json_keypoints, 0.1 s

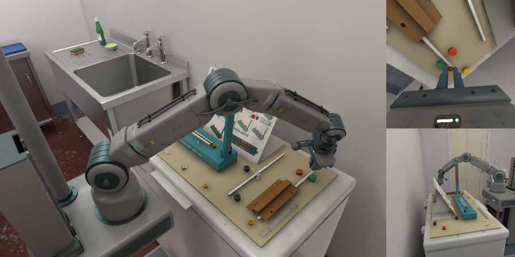R 669 -290 72, 25 18 -95, 51 81 29, 12. Base. Camera -73 -601 764, 48 66 -58, 78 -62 -6
{"arm": {"points": [639.7, -312.4, 185.8, 661.2, -303.5, 67.0, 677.6, -277.3, 76.3]}, "base": [0.0, 0.0, 0.000]}

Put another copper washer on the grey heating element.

{"arm": {"points": [591.0, -294.0, 193.5, 618.1, -272.9, 77.6, 631.7, -249.6, 88.7]}}
